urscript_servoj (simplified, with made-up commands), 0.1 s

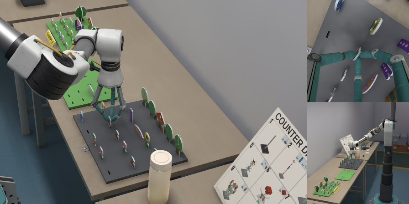R joints 46 48 -78 103 56 -76 62, 497 -244 41, 0 0 -100, 99 -11 0, 5, tips 0 -11 199, 8 5 200, -6 4 200. Torso joints 468. Base. Camera -99 -1442 1124, 43 67 -60, 86 -50 5
servoj([0.8006, 0.8435, -1.3562, 1.7988, 0.9830, -1.3276, 1.0812])
rq_move(248)
set_thumb([0.000, -0.011, 0.199])
set_index([0.008, 0.005, 0.200])
set_middle([-0.006, 0.004, 0.200])
set_torso([0.468])
set_base([0.000, 0.000, 0.0000])

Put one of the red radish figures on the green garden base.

servoj([0.8447, 0.8588, -1.3261, 1.8970, 1.0217, -1.4194, 1.1291])
rq_move(232)
set_thumb([0.000, 0.013, 0.190])
set_index([-0.019, -0.011, 0.187])
set_middle([0.017, -0.010, 0.187])
